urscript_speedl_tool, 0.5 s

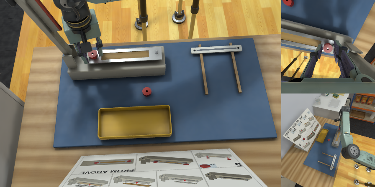R -182 672 442, -1 100 0, -96 -1 -27, 34. Camera 1580, -5 91 41, 100 6 0

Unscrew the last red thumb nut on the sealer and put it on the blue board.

speedl(in_tool([0.000, -0.001, 0.001, 0.01, -0.01, 2.14]), a=5)
rq_move(183)
